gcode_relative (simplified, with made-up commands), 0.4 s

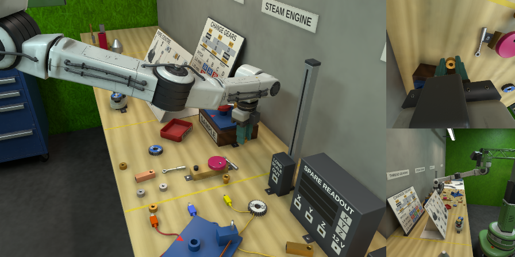R 953 8 61, 0 0 -100, -92 -39 0, 24. Base. Camera 477 -788 683, 29 79 -54, 94 -34 0

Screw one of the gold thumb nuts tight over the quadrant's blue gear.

G91 G1 X-46.8 Y46.6 Z53.4 A0.1 B-0.2 C14.8 S12.5
